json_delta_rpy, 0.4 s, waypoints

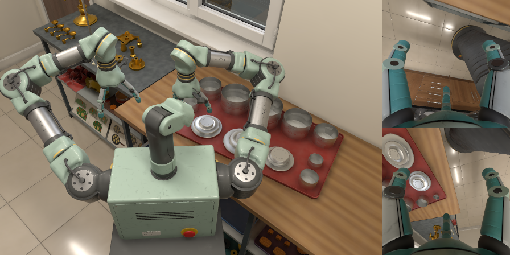R 377 -68 1089, 0 0 -100, 0 100 0, 142, tips 0 -82 147, 71 41 147, -71 41 147. L 412 187 1116, 0 0 -100, 0 -100 0, 142, tips 0 82 147, 71 -41 147, -71 -41 147. Base. Camera -486 -50 1919, 68 -3 -73, -4 -100 0

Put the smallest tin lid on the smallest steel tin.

{"right": {"position": {"x": 3.6, "y": -10.2, "z": 6.0}, "rotation": {"roll": 0.0, "pitch": -0.1, "yaw": 0.0}, "grip": 0.87, "thumb": {"thumb_x": 0.0, "thumb_y": 13.2, "thumb_z": 0.1}, "index": {"index_x": -10.7, "index_y": -6.3, "index_z": 0.2}, "middle": {"middle_x": 10.7, "middle_y": -6.3, "middle_z": 0.2}}, "left": {"position": {"x": 0.1, "y": 0.0, "z": 0.2}, "rotation": {"roll": 0.0, "pitch": -0.1, "yaw": 0.0}}}
